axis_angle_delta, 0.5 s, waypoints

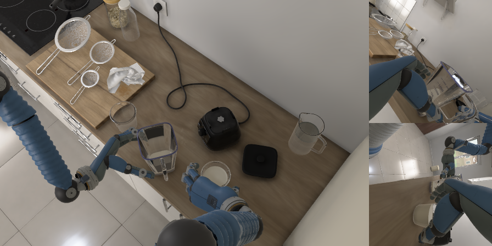R 769 -174 73, 62 27 -74, -41 91 -1, 132, tips 26 -5 198, 37 154 200, 7 154 200, -22 154 194. L 691 83 103, 69 -65 -31, -69 -72 0, 144, tips 26 10 198, 37 -160 200, 7 -160 200, -22 -160 194. Camera 402 -422 1326, 34 35 -87, 67 -74 -4

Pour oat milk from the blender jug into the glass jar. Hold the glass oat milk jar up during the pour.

right position: -5.2 -2.3 7.5; rotation: 0.18 0.75 0.64 0.7; gripper: 13.2; thumb: 0.0 0.0 0.0; index: 0.0 0.0 0.0; middle: 0.0 0.0 0.0; ring: 0.0 0.0 0.0
left position: -5.8 5.6 3.9; rotation: -0.72 -0.58 -0.39 0.3; gripper: 14.4; thumb: 0.0 0.0 0.0; index: 0.0 0.0 0.0; middle: 0.0 0.0 0.0; ring: 0.0 0.0 0.0
